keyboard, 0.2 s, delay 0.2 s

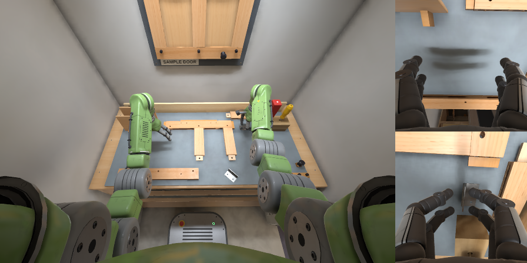R 292 717 523, 0 100 0, -9 0 100, 25, tips 18 -21 146, 18 21 146, -18 21 147, -18 -21 146. L -226 681 425, 0 100 0, 100 0 0, 126, tips 18 74 147, 18 -74 147, -18 -74 147, -18 74 147. Base. Head 0 56. Camera 783, 0 83 56, 100 0 0

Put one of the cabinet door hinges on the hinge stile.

R> d1 r1 w1 e1
